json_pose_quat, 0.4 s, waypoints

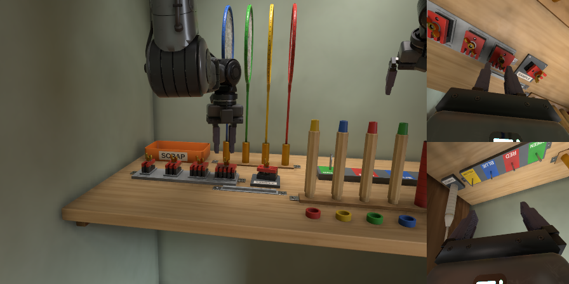R 460 -256 268, 57 -8 -82, 16 99 2, 94. L 430 214 97, 0 0 -100, 30 -95 0, 32. Base. Camera -450 80 318, 96 18 -22, 19 -98 1
{"right": {"position": [0.460, -0.256, 0.268], "rotation": [0.301, 0.079, 0.950, -0.016], "gripper": 0.094}, "left": {"position": [0.430, 0.214, 0.097], "rotation": [0.000, 0.989, 0.151, -0.001], "gripper": 0.032}, "base": [0.000, 0.000, 0.000]}

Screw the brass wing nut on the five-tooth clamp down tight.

{"left": {"position": [0.391, 0.238, 0.138], "gripper": 0.087}}
